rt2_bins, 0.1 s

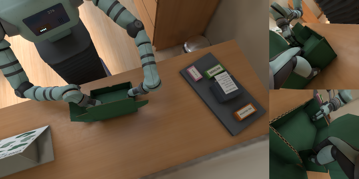R 536 -15 49, 26 -15 -95, 54 84 2, 0, tips 13 34 104, 17 44 105, 5 43 105. L 554 194 24, -1 -4 -100, 29 96 -4, 6, tips 12 -30 103, 14 -48 104, 4 -49 104. Base. Camera 842 67 983, -31 15 -94, 51 86 -3

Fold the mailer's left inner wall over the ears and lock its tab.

0 128 128 130 128 128 128 255 127 119 133 128 134 131 128 131 129 128 128 128 128 128 128 255 128 128 128 128 128 128 128 128 128 128 128 128
